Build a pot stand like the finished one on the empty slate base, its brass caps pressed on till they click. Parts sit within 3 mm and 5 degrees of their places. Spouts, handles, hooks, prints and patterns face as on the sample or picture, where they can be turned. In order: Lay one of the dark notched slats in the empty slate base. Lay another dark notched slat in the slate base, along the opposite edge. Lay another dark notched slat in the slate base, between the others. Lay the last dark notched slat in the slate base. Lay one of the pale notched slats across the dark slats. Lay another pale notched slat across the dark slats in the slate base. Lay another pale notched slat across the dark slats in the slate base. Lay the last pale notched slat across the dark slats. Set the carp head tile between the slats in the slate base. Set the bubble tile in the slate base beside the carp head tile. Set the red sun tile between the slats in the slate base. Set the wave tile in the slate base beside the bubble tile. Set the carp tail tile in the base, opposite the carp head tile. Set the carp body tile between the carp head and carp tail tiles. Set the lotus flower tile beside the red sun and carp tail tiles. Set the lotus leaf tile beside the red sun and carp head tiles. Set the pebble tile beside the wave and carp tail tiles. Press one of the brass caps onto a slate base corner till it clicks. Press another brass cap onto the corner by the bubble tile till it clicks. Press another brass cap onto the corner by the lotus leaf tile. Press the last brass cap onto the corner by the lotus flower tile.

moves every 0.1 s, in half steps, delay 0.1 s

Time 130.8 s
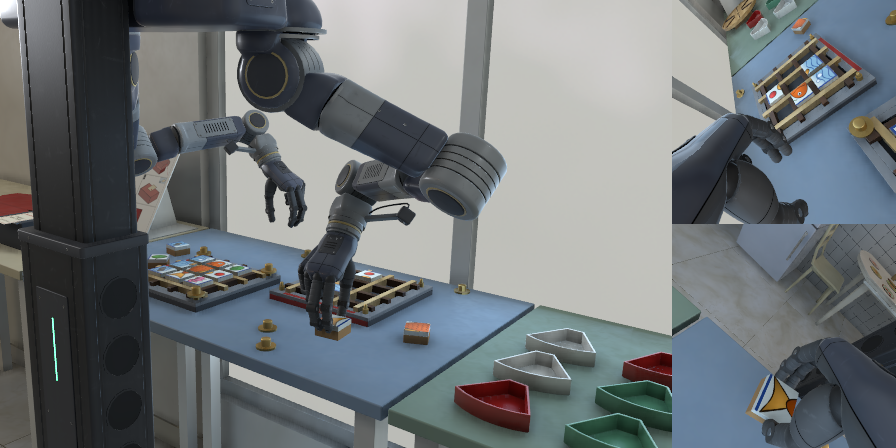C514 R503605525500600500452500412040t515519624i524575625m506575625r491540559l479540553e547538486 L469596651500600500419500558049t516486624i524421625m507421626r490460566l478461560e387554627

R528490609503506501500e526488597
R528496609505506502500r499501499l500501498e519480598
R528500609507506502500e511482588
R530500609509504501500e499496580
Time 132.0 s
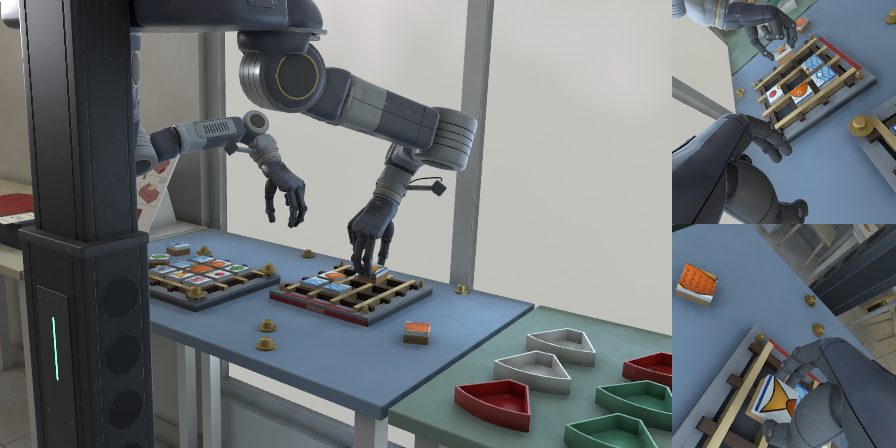C514 R521606593497599514441509420041t515519625i524574625m506574625r490542556l478542551e545534536 L469596651500600500419500558049t516486624i524421625m507421626r490460566l478461560e387554627

R506520509
hold
hold
hold
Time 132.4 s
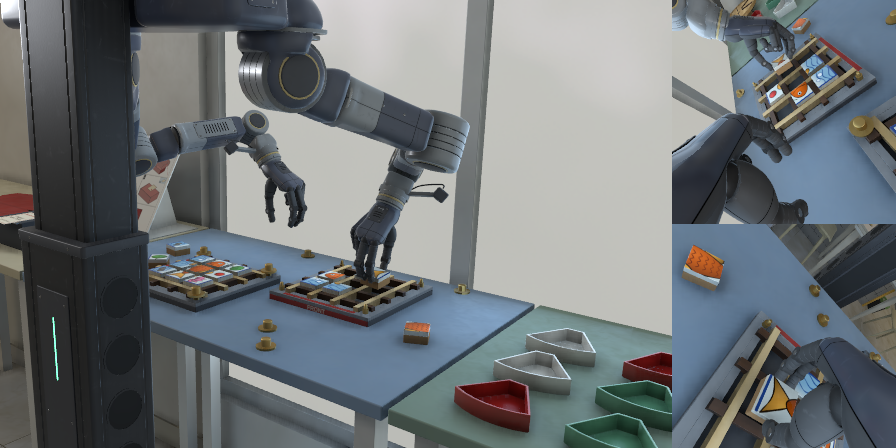C514 R522610596497599515441510420041t515519625i524575625m506574625r490542556l478542551e542535540 L469596651500600500419500558049t516486624i524421625m507421626r490460566l478461560e387554627

R499498498502500499500
hold
hold
R499502496
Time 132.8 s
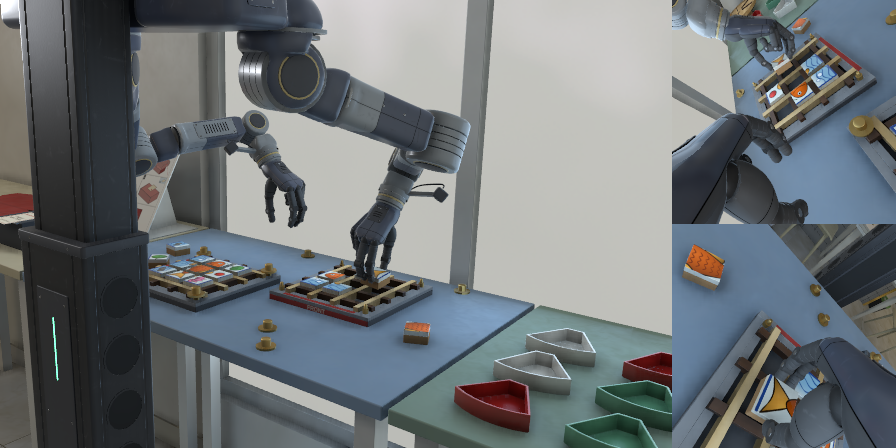C514 R522609596497599516441511420041t515519625i524575625m506574625r490542556l478542551e543535539 L469596651500600500419500558049t516486624i524421625m507421626r490460566l478461560e387554627

R499506496501498497500
R499508498
R499510498
R500510494
